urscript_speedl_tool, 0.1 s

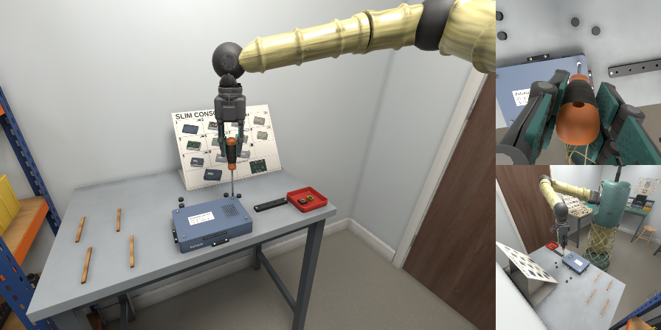R -46 250 619, 0 100 0, 100 0 -3, 30. Base. Camera 472, 0 44 90, 100 -1 0

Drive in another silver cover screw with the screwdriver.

speedl(in_tool([0.004, 0.007, -0.005, -0.04, -0.01, -1.90]), a=5)
rq_move(206)
set_base([0.000, 0.000, 0.00])
